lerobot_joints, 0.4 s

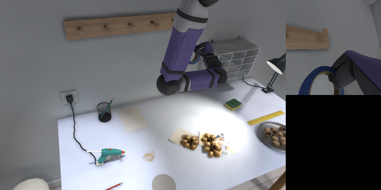R joints 148 -19 117 -74 -3 52, -25 -377 407, 62 -65 -44, -37 -74 56, 10, tips 14 36 121, 19 61 122, 3 62 123, -12 57 120, -28 59 108. Torso joints 492. Base. Camera 10 738 904, 19 -76 -63, -96 -27 4
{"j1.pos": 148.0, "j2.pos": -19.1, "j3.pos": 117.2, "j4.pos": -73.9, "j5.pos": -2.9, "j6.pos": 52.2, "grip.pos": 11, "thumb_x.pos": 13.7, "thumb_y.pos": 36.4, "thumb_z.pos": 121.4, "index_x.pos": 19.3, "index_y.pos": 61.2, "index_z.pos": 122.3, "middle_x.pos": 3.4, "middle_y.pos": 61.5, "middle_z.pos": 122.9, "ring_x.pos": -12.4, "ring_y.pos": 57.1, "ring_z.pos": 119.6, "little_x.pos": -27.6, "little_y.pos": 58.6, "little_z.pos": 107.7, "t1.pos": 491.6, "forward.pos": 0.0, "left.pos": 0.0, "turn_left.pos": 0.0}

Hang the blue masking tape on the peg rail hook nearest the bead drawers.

{"j1.pos": 151.8, "j2.pos": -18.9, "j3.pos": 125.6, "j4.pos": -68.6, "j5.pos": 4.3, "j6.pos": 68.7, "grip.pos": 0, "thumb_x.pos": 17.6, "thumb_y.pos": 65.7, "thumb_z.pos": 105.8, "index_x.pos": 19.6, "index_y.pos": 41.8, "index_z.pos": 115.5, "middle_x.pos": 4.5, "middle_y.pos": 48.4, "middle_z.pos": 116.9, "ring_x.pos": -12.4, "ring_y.pos": 56.4, "ring_z.pos": 119.5, "little_x.pos": -27.4, "little_y.pos": 59.2, "little_z.pos": 107.9, "t1.pos": 491.7, "forward.pos": -0.1, "left.pos": -0.1, "turn_left.pos": 0.0}
